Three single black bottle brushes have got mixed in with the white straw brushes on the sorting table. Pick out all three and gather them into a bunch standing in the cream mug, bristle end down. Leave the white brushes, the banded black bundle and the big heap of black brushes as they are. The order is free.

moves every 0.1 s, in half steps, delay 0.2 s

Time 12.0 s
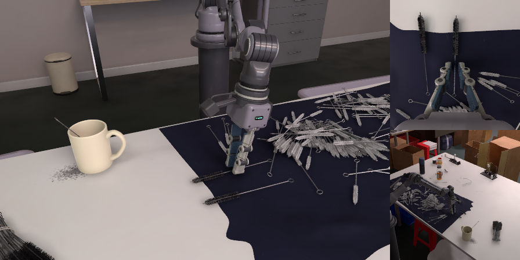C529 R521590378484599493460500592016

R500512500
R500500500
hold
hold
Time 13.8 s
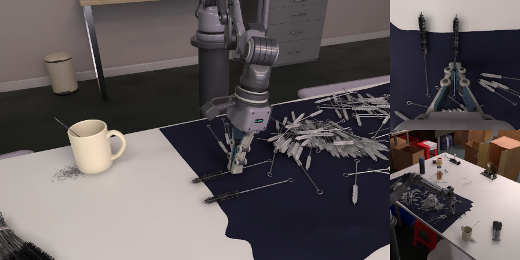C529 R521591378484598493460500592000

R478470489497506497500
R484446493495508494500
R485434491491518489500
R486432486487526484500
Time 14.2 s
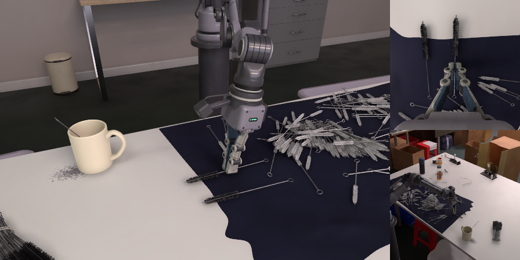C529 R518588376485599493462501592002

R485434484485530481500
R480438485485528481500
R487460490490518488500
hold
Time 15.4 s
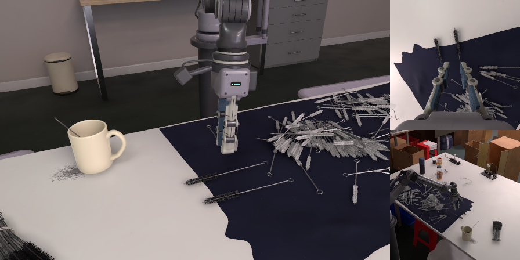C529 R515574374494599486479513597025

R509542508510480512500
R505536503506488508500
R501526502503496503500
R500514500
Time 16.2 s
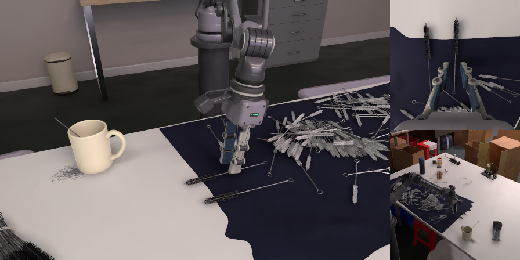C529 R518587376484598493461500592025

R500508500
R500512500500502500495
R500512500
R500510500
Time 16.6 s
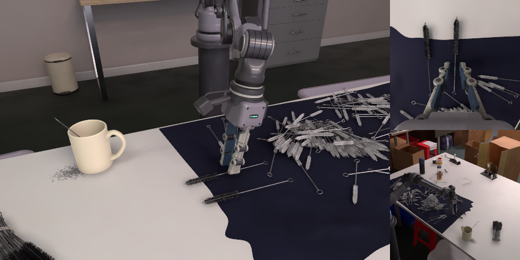C529 R518588376484598493461500592018

R500510500
R500512500
R500512500
R500512500
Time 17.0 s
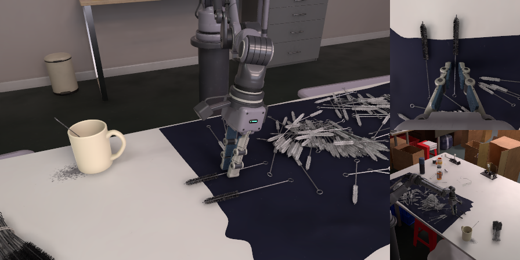C529 R518591376484598493462500592016

R500500500
hold
hold
hold
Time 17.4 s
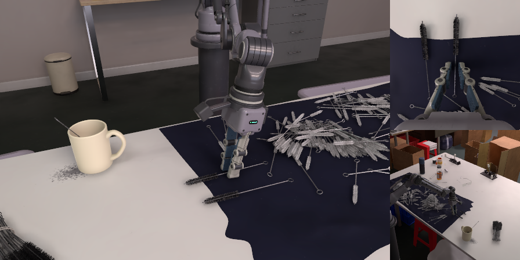C529 R518591376484598493462500592016

hold
hold
R500502500
R500504500500500500492
R500504500500500500492
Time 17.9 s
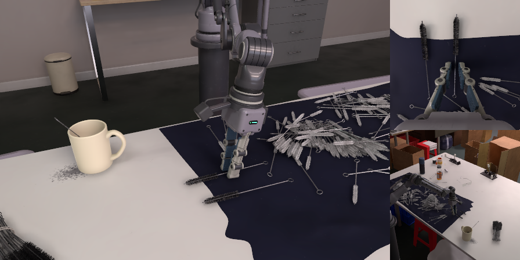C529 R518591376484598493462500592016

R500504500500500500492
hold
hold
hold
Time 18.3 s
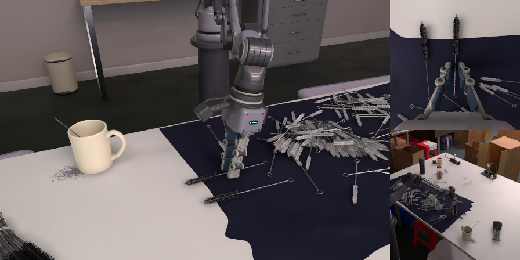C529 R518591376484598493462500592016

R500502500500500500495
hold
hold
hold
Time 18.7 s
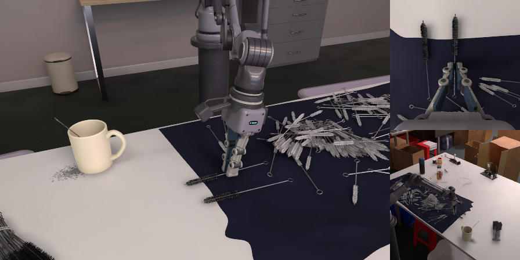C529 R518591376484598493462500592002

hold
hold
R500486500
R497470500499504498500
R492450494494512492500
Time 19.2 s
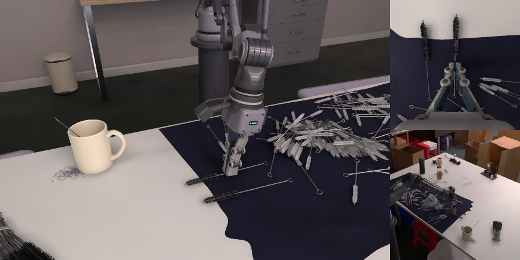C529 R518591376484598493462500592000

R488434489489520486500
R484430487486526483500
R485436484485528481500
R480438485483528483500
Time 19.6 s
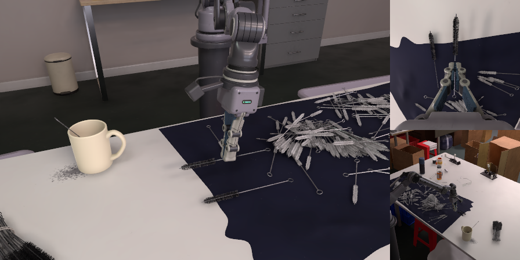C529 R516579374490599489472508596000

R477438485485528484500
R473438486486530483500
R470440488485530481500
R466440489483528483500
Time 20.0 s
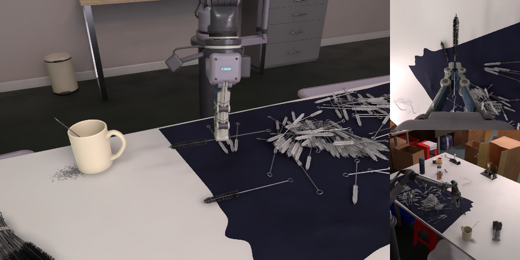C529 R512565371499598479495521598000

R464442488483528483500
R461446490485528481500
R458448493485528481500
R455450493483528483500
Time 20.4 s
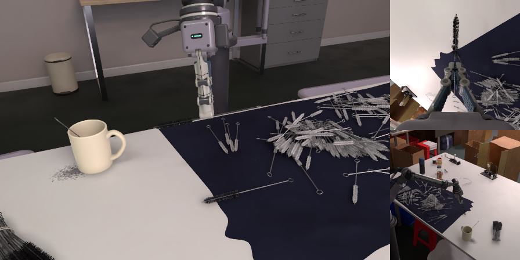C529 R504552369507594467520531593000

R455454493483530483500
R452460495485530481500
R451462496486528483500
R449466498486528483500
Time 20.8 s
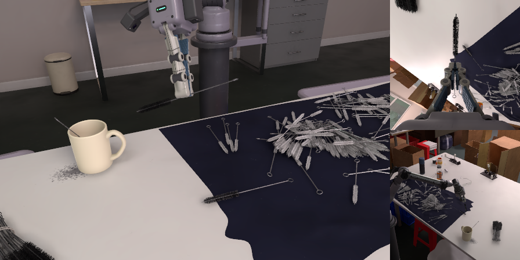C529 R494541367511588454544537582000

R449472498483528483500
R449478500483528483500
R447480502486530483500
R446486503486530483500
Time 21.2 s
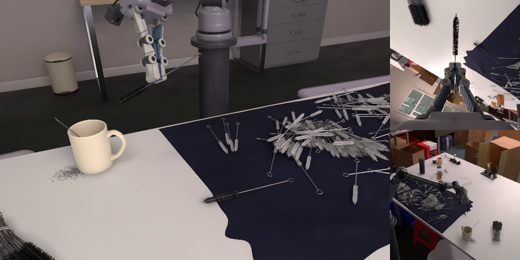C529 R483534367511581442565538566000

R445490506483528483500
R447494507483528483500
R447498507486528483500
R446504510486530483500
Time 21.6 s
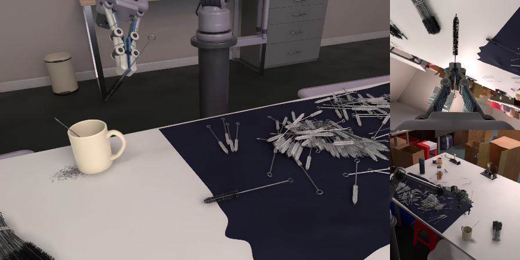C529 R471531368508572431582535545000

R448508512485530481500
R449512513485528481500
R450514515486528483500
R451516516486530483500
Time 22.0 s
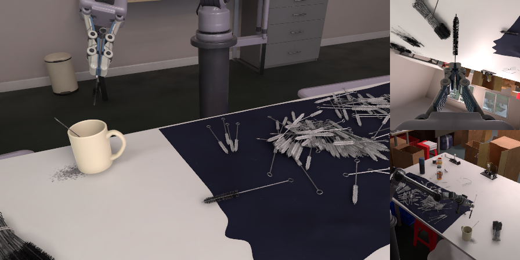C529 R460532370501563422594526522000

R451518519486530483500
R454524522486528483500
R455526524487524484500
R465524521492518491500
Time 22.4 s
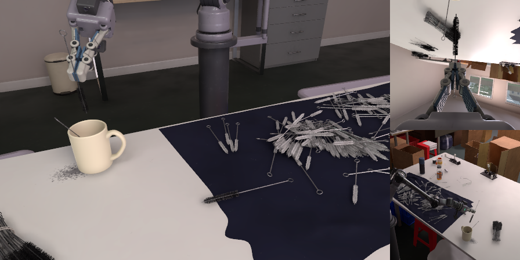C529 R449536374491555417599514499000

R475522517496510495500
R489514509
hold
hold
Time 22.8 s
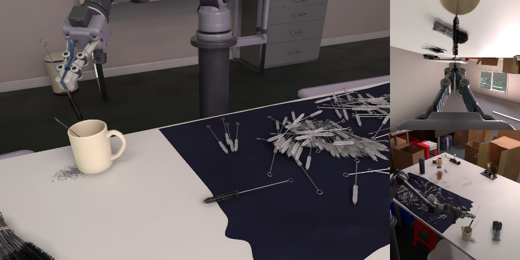C529 R442541378486550415599507487000

hold
R500510503
R499524508
R496546514499502498500
R495566519
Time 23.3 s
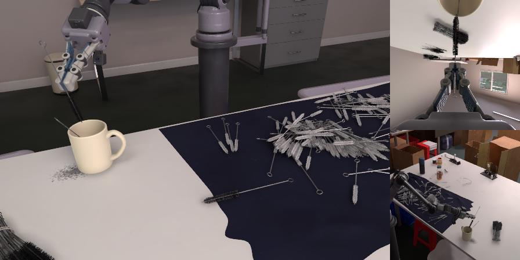C529 R442542379486551415599507488000

R495576522
R498576523
R497562518
R499546514
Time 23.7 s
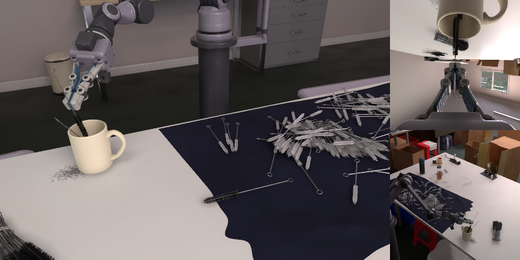C529 R441555382485550414599506486000

R498532510
R499520506
R500510503
hold
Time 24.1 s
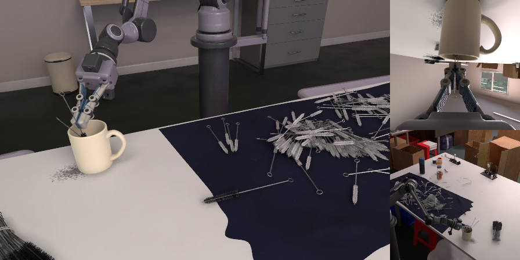C529 R441566386485550415599506487000

hold
hold
R500500500500500500512
hold
hold
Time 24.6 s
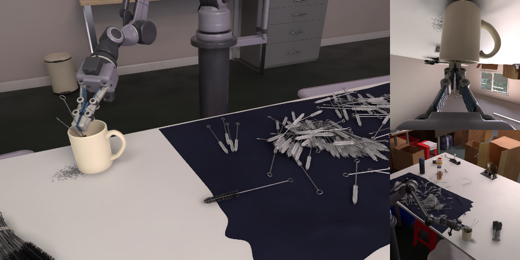C529 R441568386485550415599506487000

hold
R505496503500498500500
R512488508501498502500
R520484512505492506500
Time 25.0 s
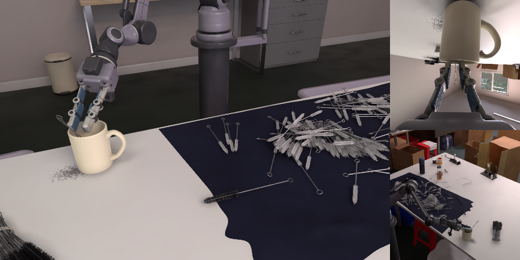C529 R441568386485550415599506487018

R529486504509482511500
R533488499513474516503
R535490495514472517503
R536492494515472519500
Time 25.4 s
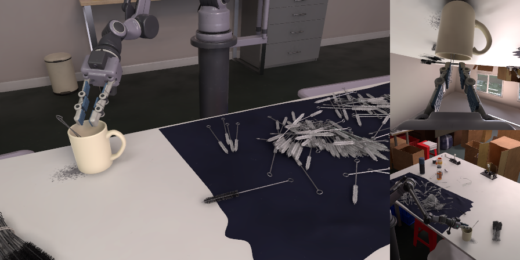C529 R445565388489553416599511494018

R539492491515470519500
R544492490515470516500
R545494489517472517500
R548496486515472519500
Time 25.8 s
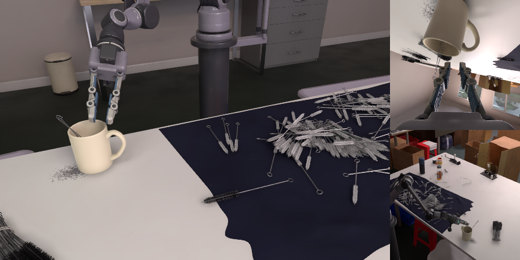C529 R453563386499561421595524517021

R549498484514470517500
R550500482514470517500
R553500483515472519500
R556502483515472519503
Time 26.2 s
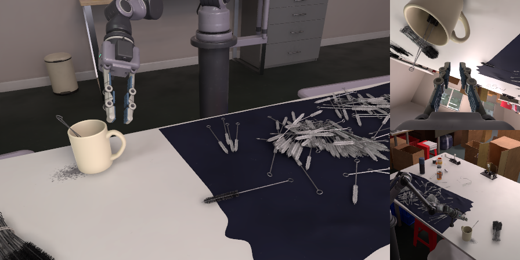C529 R463562383506571430585533541021

R554504481517472517500
R554506481515472516500
R556506480514470517500
R558508479515470519500
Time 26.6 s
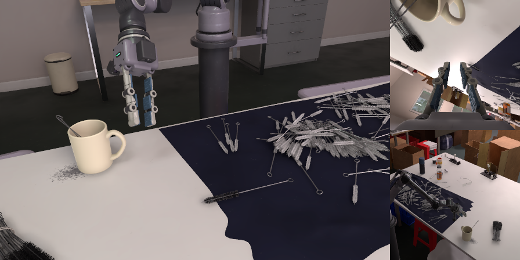C529 R475562379510580441569537562024

R558510479515472519500
R556512480514472517500
R556514480515472516500
R554516481517470517500
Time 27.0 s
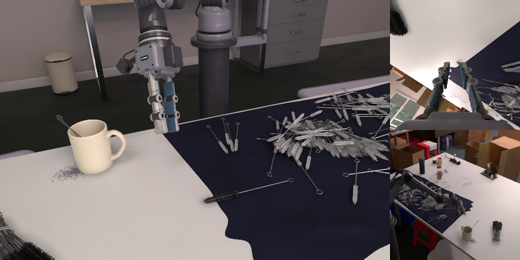C529 R488564375510587453549537579024

R554518481515470519500
R553518480515472519500
R552520481515472519500
R550522482514472517500
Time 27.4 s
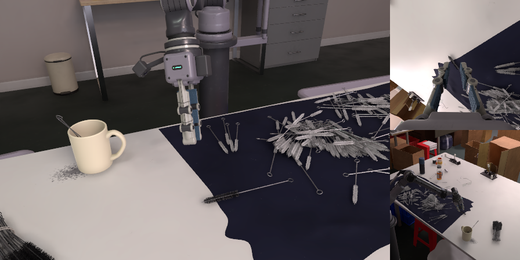C529 R500567371507594465525532591024

R549522484515472516500
R544522485517470517500
R543524486515470519500
R541524487515472519500
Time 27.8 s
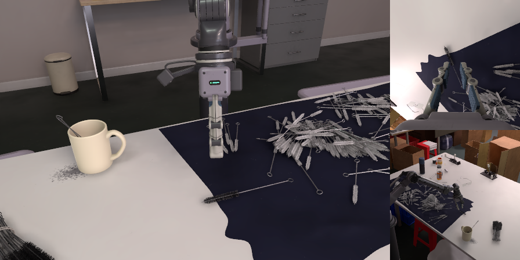C529 R511572367501597477501523597024

R538524487514472517500
R538530487515472516500
R540538486514476514500
R535540487509482511500
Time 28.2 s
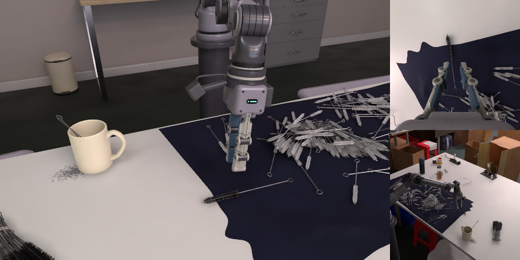C529 R520577364491599488477510597024

R524536491
R513526497501498502500
R504512499
hold
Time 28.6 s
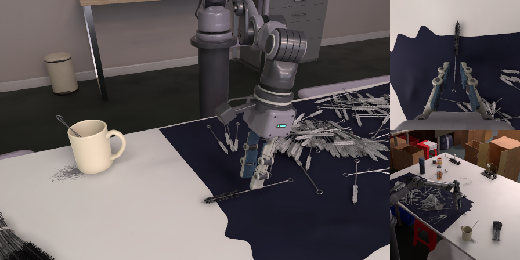C529 R527586361484599493464500593024

hold
R498500501500500500497
R498504501500502500500
R498508501500504500495
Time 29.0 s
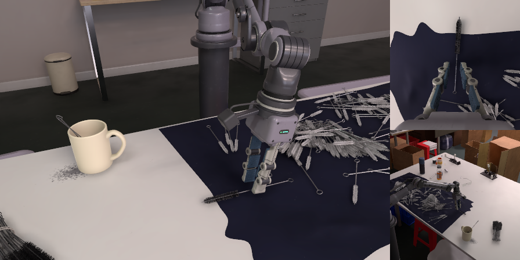C529 R528587361484598494464500593024

R498510504
R498512504499504498500
R500512503
R500512500
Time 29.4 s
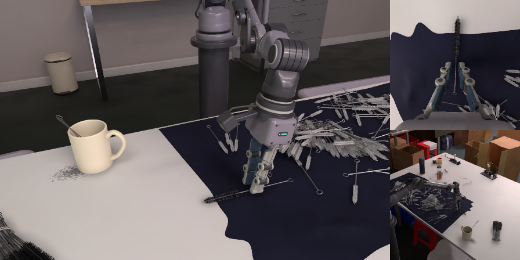C529 R528589362484598494465500594015

R500510500
R500510500
R500500500
hold
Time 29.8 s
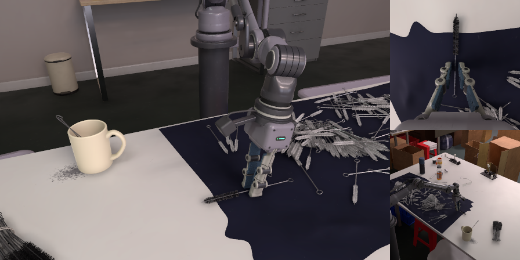C529 R527591362484599494466501594015

hold
hold
hold
hold
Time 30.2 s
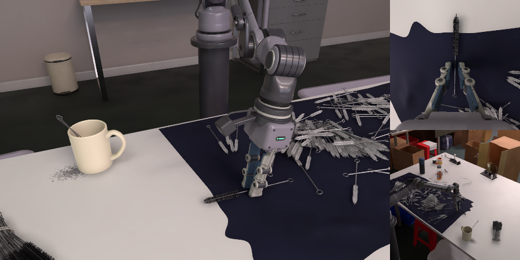C529 R527591362484599494466501594015

R500502500
R500504500500500500484
hold
hold
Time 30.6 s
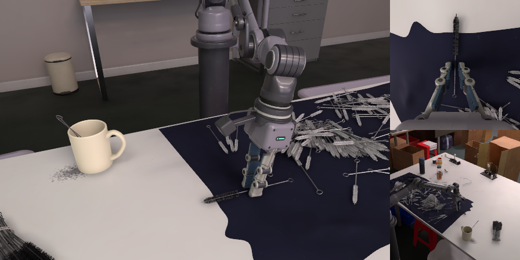C529 R527591362484599494466501594015

hold
hold
hold
R498486501
R496468501499504498500
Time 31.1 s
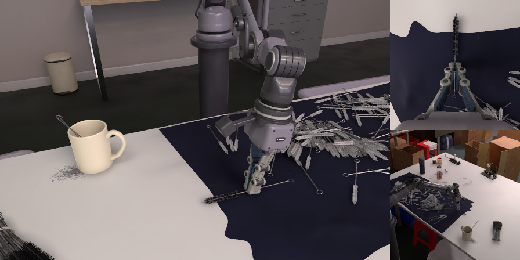C529 R527591362484599494466501594000

R489446496495512494500
R485432491491520486500
R484430490488526482500
R481432490486530480500
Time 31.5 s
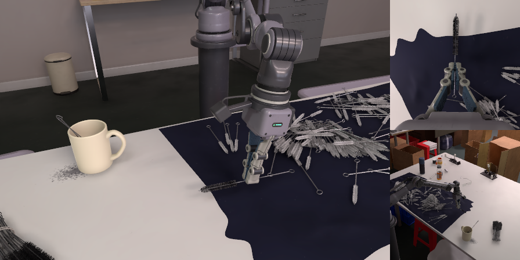C529 R526583361487599492472504596000

R476434489486530480500
R471436490486528480500
R468436492486528480500
R462436495486530480500
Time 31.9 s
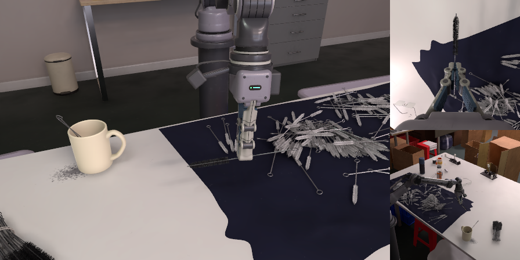C529 R521568359499599484495516599000

R459438497486530480500
R456440497486528480500
R455444498486528480500
R452446501488530482500
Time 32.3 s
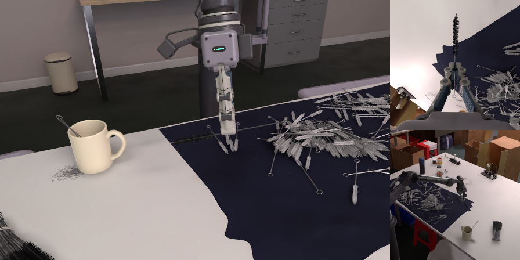C529 R513554358509596473520525595000

R447450502488530482500
R446454503486530480500
R444458504485530481500
R443462506485528481500
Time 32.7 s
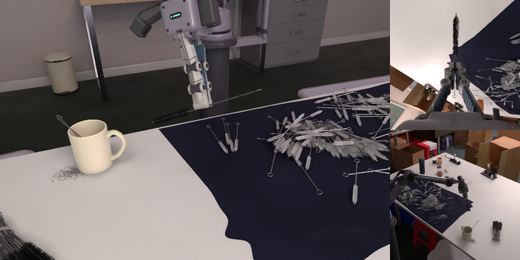C529 R502542358516591461544529585000

R441466507486528480500
R441472510486530480500
R439478511488530482500
R438482512488528482500
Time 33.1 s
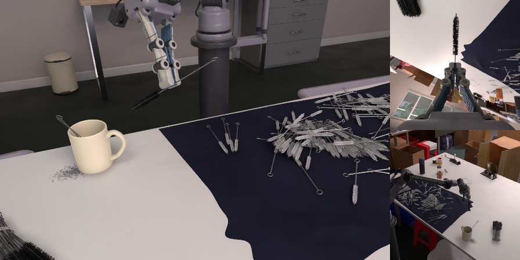C529 R489534359519583448566529570000

R439486514486528480500
R440490515486530480500
R440496515486530480500
R440500518488528482500
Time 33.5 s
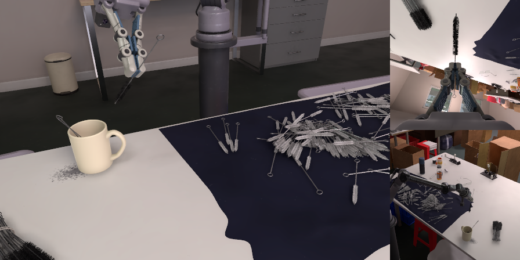C529 R475530362518575436583524551000

R441506520488528482500
R441510520488530482500
R444512523486530480500
R445516524486530480500
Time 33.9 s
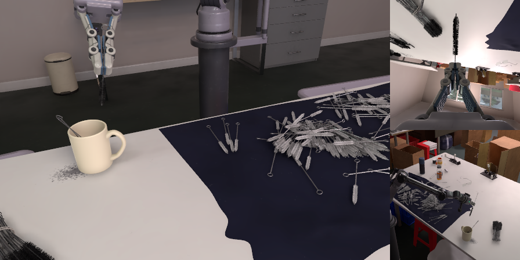C529 R462531366513566426595514529000

R446520526488530482500
R447524527488528482500
R450526530489528480500
R456528531490526482500
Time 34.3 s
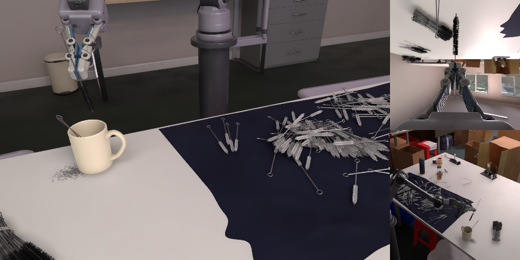C529 R450534372504556418600502506000

R465528526493518488500
R478522520496510495500
R489512512499504498500
R497504503
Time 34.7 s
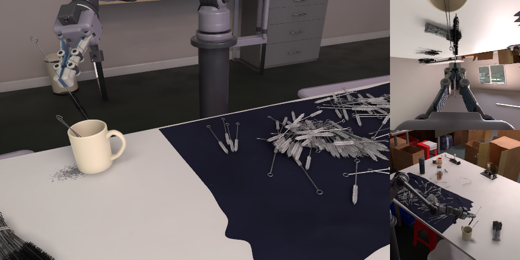C529 R441540378497550414599490491000

hold
R500500500
R501502502
R503512503
R502526506
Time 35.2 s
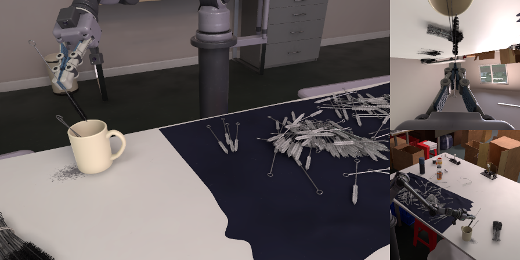C529 R440541379496550414599490490000

R504548512
R508570516
R511578520
R509574521
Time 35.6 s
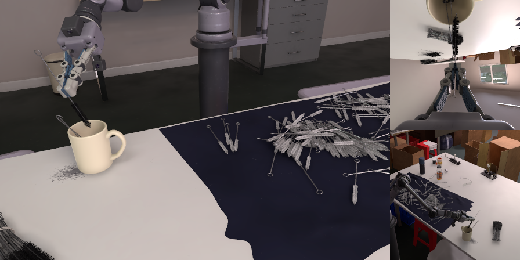C529 R441547381496550413599490490000

R507558515
R505542509
R504530507
R502520506
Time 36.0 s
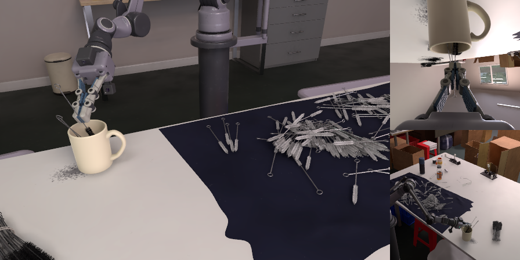C529 R443563384496549413599490490000

R501510502
hold
R500500500
hold
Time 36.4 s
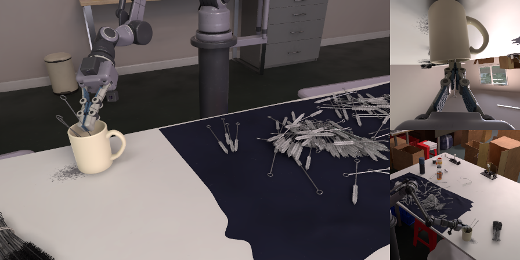C529 R444567386496550413599490490000

R500500500499502498512
hold
R500500500500500500500
hold
